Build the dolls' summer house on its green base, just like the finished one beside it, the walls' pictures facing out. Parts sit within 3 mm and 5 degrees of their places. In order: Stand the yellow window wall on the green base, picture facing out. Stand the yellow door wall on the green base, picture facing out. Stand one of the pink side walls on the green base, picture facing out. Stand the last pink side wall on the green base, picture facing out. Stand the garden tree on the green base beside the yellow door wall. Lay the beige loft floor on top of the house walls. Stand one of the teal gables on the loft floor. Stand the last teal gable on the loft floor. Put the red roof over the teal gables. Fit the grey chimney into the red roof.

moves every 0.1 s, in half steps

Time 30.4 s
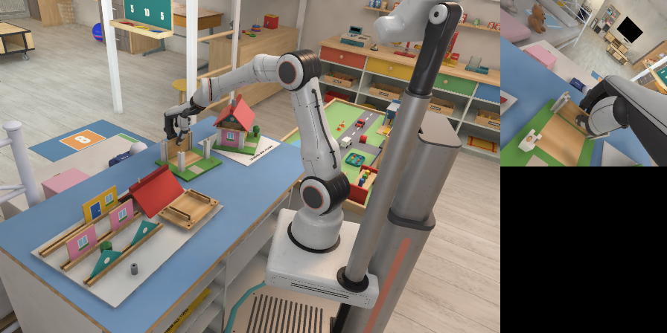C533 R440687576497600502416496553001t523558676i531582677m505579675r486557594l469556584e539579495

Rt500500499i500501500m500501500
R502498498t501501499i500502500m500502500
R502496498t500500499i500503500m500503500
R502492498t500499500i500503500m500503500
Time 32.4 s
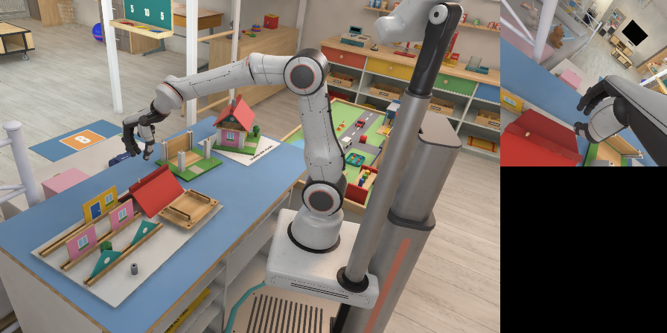C533 R416672520499600501415498552027t521542676i534591678m509591678r486557594l469556584e541574476

R461500402
R461500402498498500500
R461500404498498498500
R463500406
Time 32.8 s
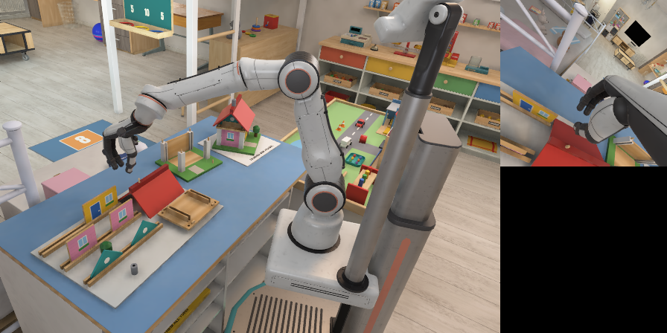C533 R407672499500600501414499551027t521542676i534591678m509591678r486557594l469556584e536576472

R461498404498498500500
R463500406
R469502418498498500500
R475506432
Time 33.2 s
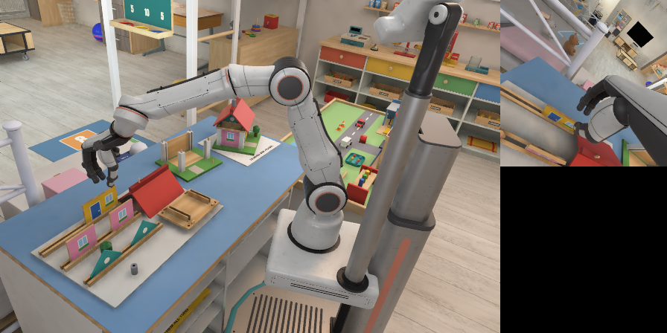C533 R400673481500600501414500551027t521542676i534591678m509591678r486557594l469556584e530578467

R482508456
R492506478
R500504494
hold
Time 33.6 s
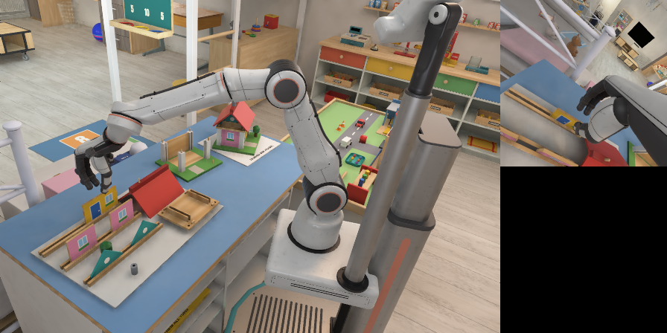C533 R397674474500600500414500550027t521542676i534591678m509591678r486557594l469556584e527580465

R502498502
hold
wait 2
R502498502
R502498504
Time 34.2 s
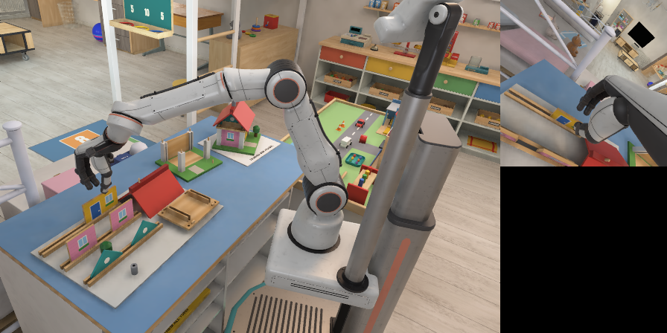C533 R397674475500600500414500550027t521542676i534591678m509591678r486557594l469556584e527580465

hold
hold
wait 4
R504506500
R506516500
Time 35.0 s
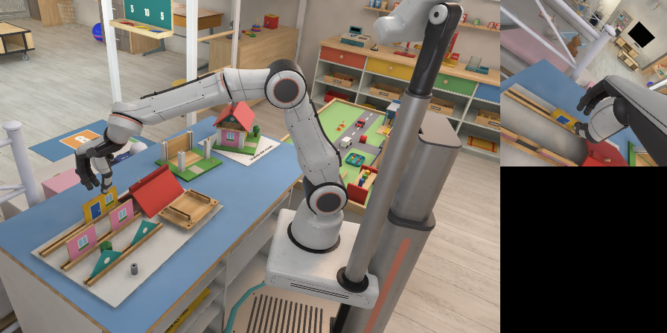C533 R397675475500600500414500550027t521542676i534591678m509591678r486557594l469556584e527580465

R506532498
R504544498
R504546498
R504540500
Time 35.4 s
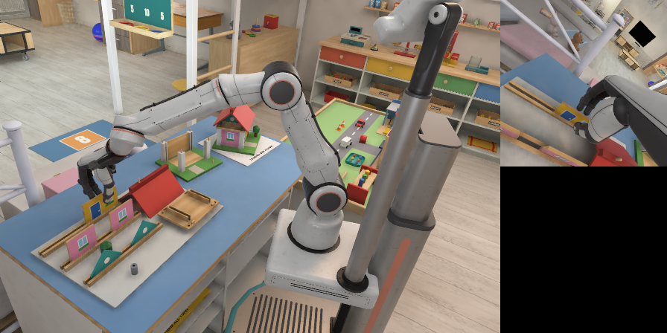C533 R398685474500600500414500550027t521542676i534591678m509591678r486557594l469556584e525581465

R502524502
R502514502
hold
R502500500
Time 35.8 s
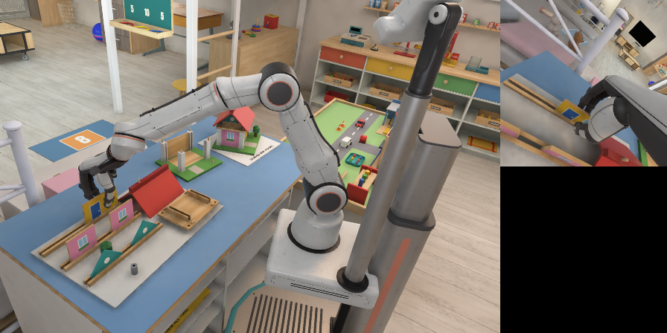C533 R397688474500600500414500550027t521542676i534591678m509591678r486557594l469556584e523582465

hold
hold
Rt501510500i497494499m498491497
hold
Rt501512499i498494499m498492497
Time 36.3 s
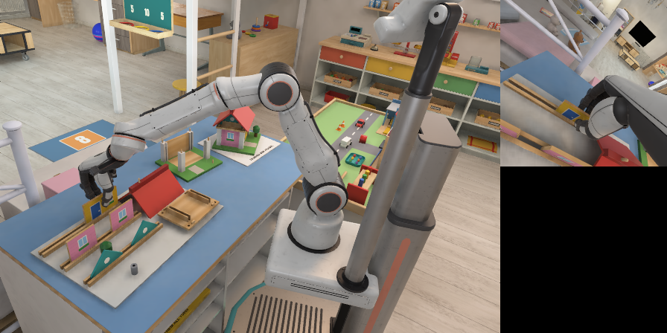C533 R397688474500600500414500550012t522551676i531585677m507583675r486557594l469556584e523582465

Rt502514498i499494499m499492498
Ri499494499m500493498
Rt502512497i499493499m500493498
Rt502517494i499493498m500492497
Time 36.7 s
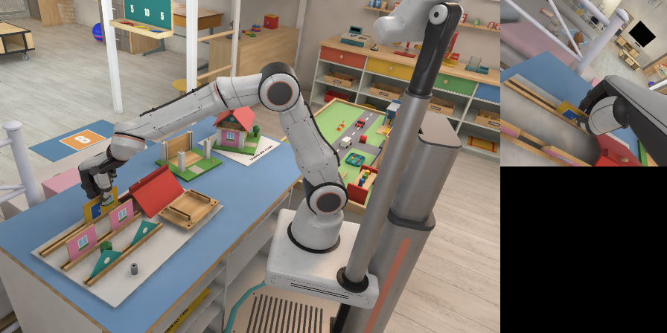C533 R397688474500600500414500550001t523557676i530580677m506580675r486557594l469556584e523582465

Rt502522492i499492498m500491496
Rt502523491i500490496m501490495
Rt502523491
Rt502524490
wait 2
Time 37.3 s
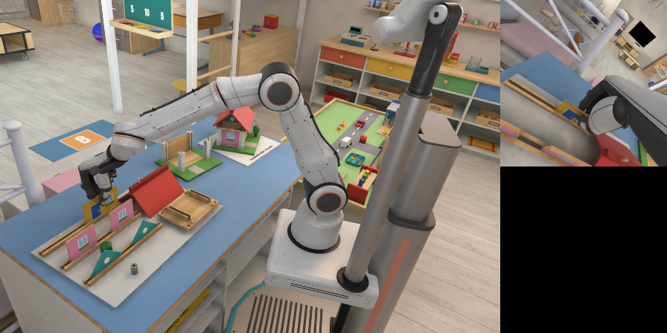C533 R397688474500600500413500550000t523559676i531580676m506580675r486557594l469556584e523582465

R502490500
R502478500
R502458500
R502444502
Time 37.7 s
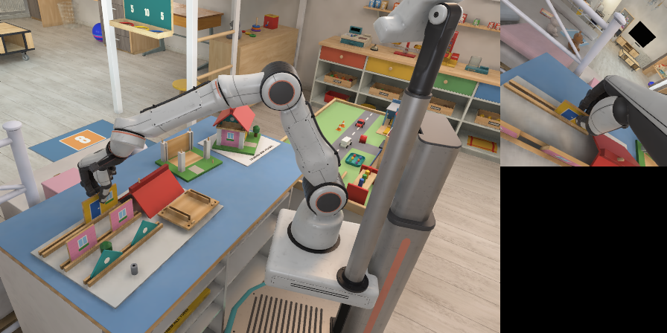C533 R397684474500600500414500550000t523559676i531581677m506580675r486557594l469556584e525581465

R506434508
R512436518
R524444534
R537458552
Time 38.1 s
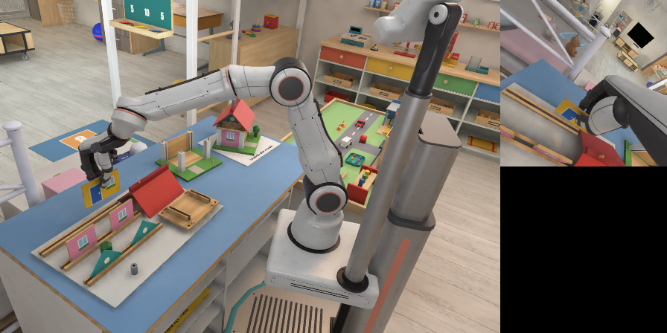C533 R400671478500600500414500550000t523559676i531581677m506580675r486557594l469556584e531578466

R551468571498502500500
R559476583
R561480587498502500500
R563480589
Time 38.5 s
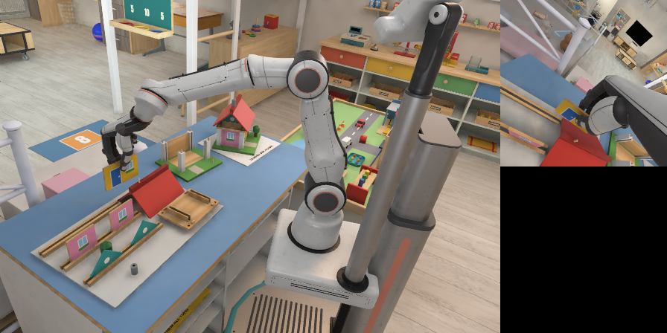C533 R410666492499600499414500551000t523559676i531581677m506580675r486557594l469556584e542573470

R561482587500502500500
R563482587500504500500
R563484587
R563482587
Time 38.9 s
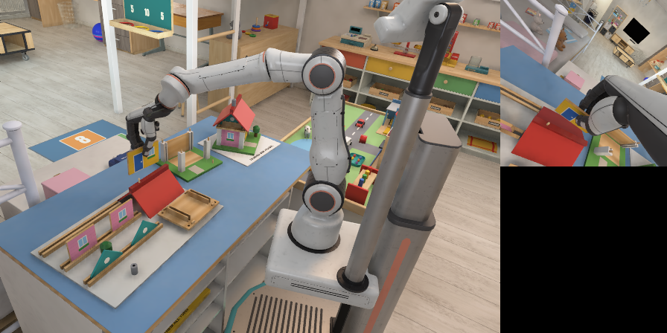C533 R425662513498600498415500553000t523559676i531581677m506580675r486557594l469556584e552571471

R563484587500504498500
R563484587
R563488587500502500500
R561492587500502500500
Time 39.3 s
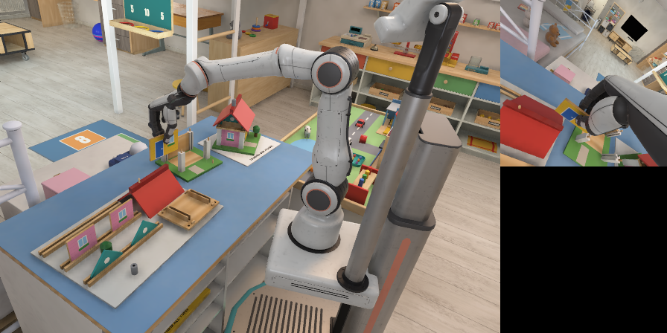C533 R439659532498600497416500554000t523559676i531581677m506580675r486557594l469556584e558570472

R563496589
R563498587502504500500
R561498583
R557500579500502498500
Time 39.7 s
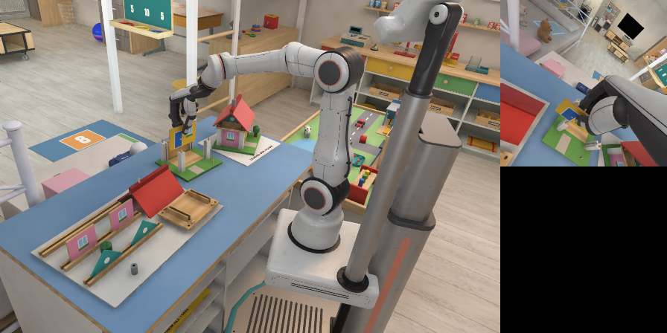C533 R452658551497600497417499556000t523559676i531581677m506580675r486557594l469556584e560570473

R547504564500502498500
R534506546
R518508524
R508506508
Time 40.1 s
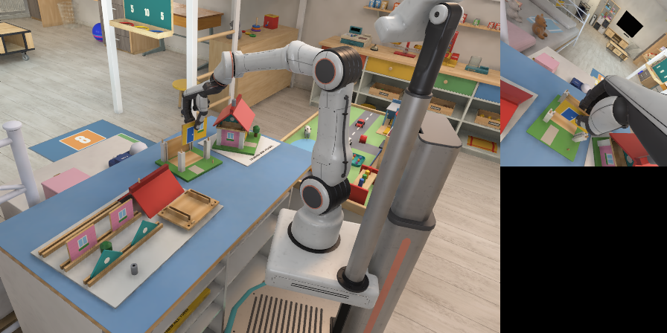C533 R460660562498600497417500556000t523559676i531581677m506580675r486557594l469556584e560570476

R504504500
R502500500
hold
hold
hold
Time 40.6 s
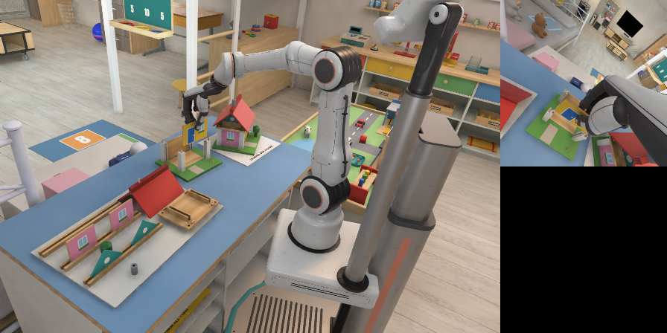C533 R460660562498600497417500556000t523559676i531581677m506580675r486557594l469556584e559570476

hold
R500498498
R500498496
hold
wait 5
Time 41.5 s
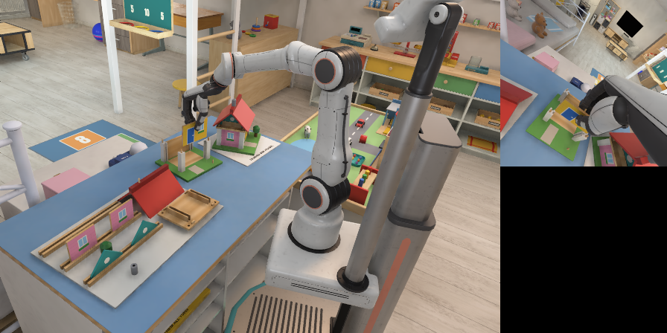C533 R460660561498600497417500556000t523559676i531581677m506580675r486557594l469556584e560570476

R500502498
R500506498
R502510498
R502510498
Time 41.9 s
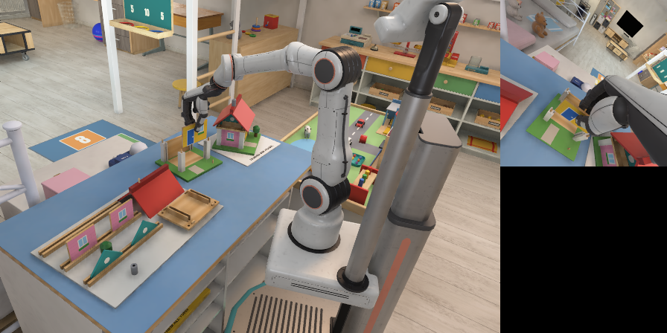C533 R460662561498600497417500556000t523559676i531581677m506580675r486557594l469556584e559570476

R502510498
R502508500
R502506500
R502506500
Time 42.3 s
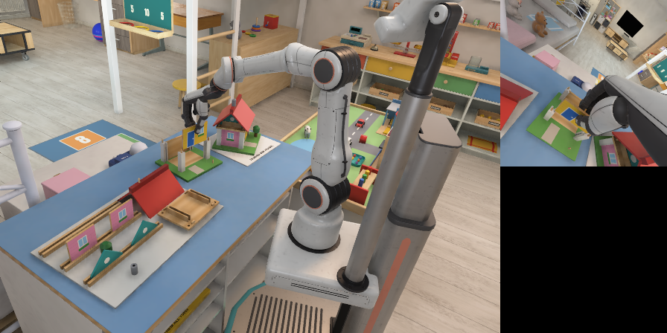C533 R460664561498600497417500556000t523559676i531581677m506580675r486557594l469556584e559570476

R500506498
R500504498
R502502498
R502502500
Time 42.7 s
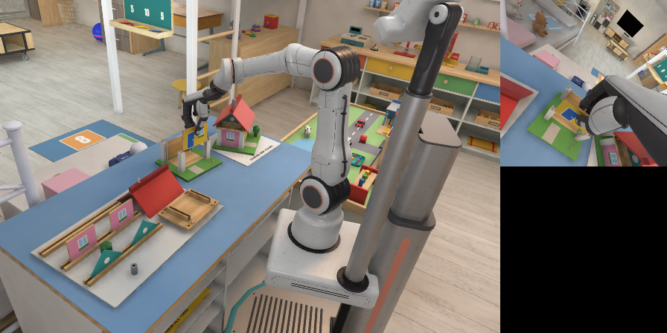C533 R460665561498600497417500556000t523559676i531581677m506580675r486557594l469556584e559571476

hold
R502500502
R502500502
R502502498502500498500
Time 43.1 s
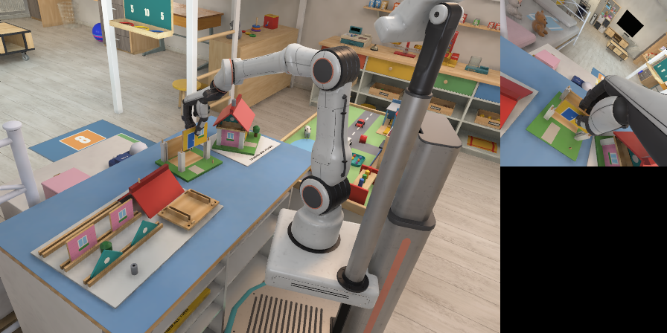C533 R461666562499600498417500556000t523559676i531581677m506580675r486557594l469556584e559571477

R500502496504500498500
R498500496504500498500
R498502498
R500504498
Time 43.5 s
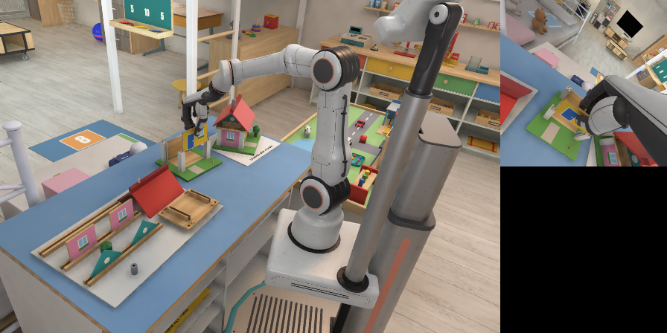C533 R460667561500600500417500556000t523559676i531581677m506580675r486557594l469556584e559571476

R500506498
hold
R502500498
hold
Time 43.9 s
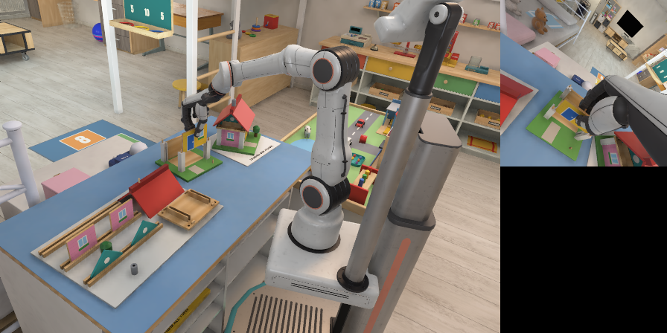C533 R460667561500600500417500556000t523559676i531581677m506580675r486557594l469556584e558571477

hold
R500508500
R500520500
R502538498
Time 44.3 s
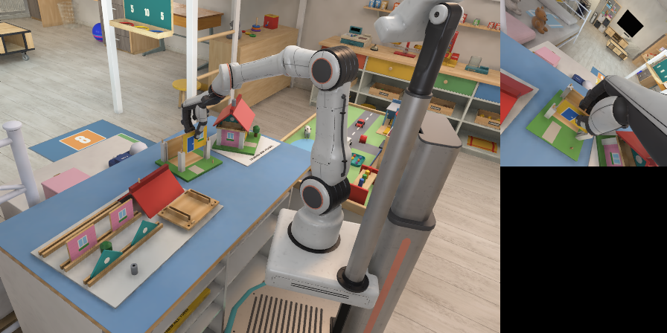C533 R460670561500600499417500556000t523559676i531581677m506580675r486557594l469556584e558571477

R502550498
R502554498
R502554498
R502546500502500500500
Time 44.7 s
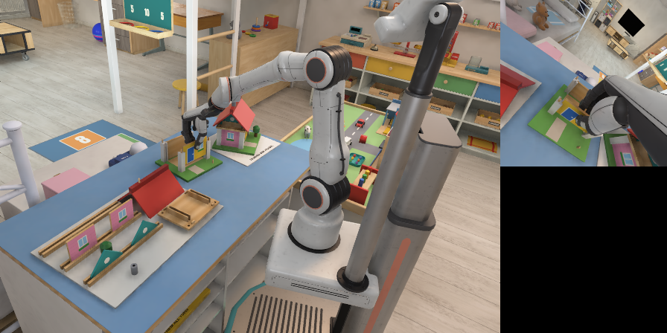C533 R460682561500600499417500556000t523559676i531581677m506580675r486557594l469556584e555572480

R502534500
R502520498
R502508498
hold
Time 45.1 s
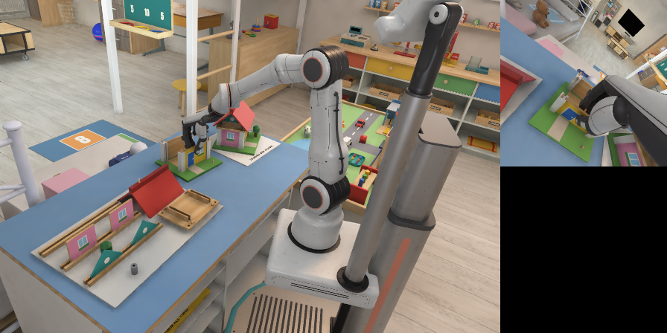C533 R460687561500600500417500556000t523559676i531581677m506580675r486557594l469556584e553572482

hold
R500500500t498504498i499492497m500493496
Rt499501500i500497499m500497499
R502500498t500501500i500501500m500501500
Rt500501499i500502500m500502500
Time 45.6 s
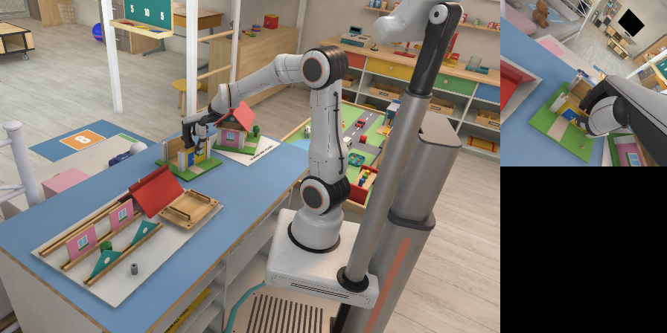C533 R460687561500600500417500556003t523557676i531581677m506580675r486557594l469556584e553572482

R502498498t501500499i500502500m500502500
R502494500t500498500i500502500m500502500
R502484500t500492500i500506500m500507501
R500472498t499487501i501509501m501510502
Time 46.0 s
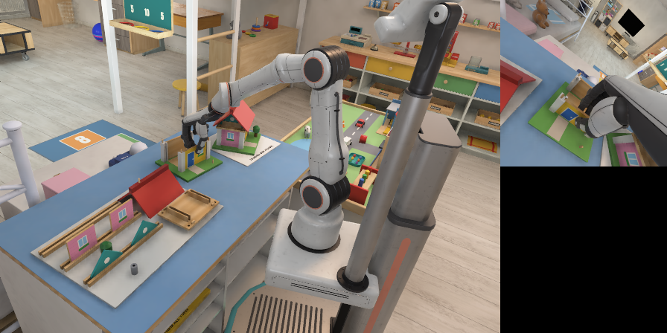C533 R460685561500600500417500556014t523552676i531587677m506586676r486557594l469556584e554572482

R496456492t499488501i502507501m502508502
R492444482i502502501m502503502
R482446460t499497500m502500501
R471456434500498500500
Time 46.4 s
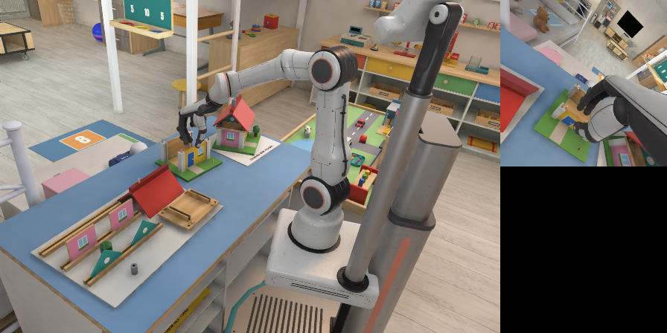C533 R457674555500600500417500556028t522542677i533591678m509591678r486557594l469556584e557571477

R461474414
R457486406
R453494398498498500500
R453498398498496500500
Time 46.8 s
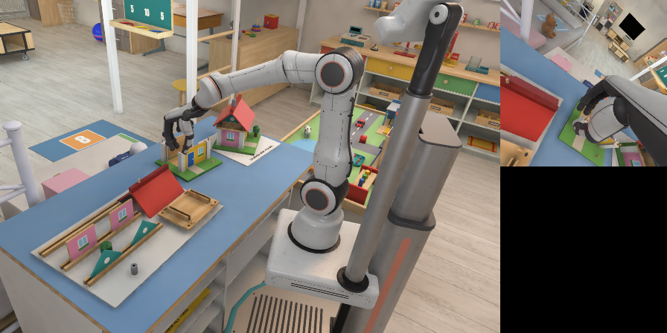C533 R447671534500600501417500555028t522542676i533591678m509591678r486557594l469556584e560570471

R453498398
R455498398498498500500
R455498398
R453500398498498500500
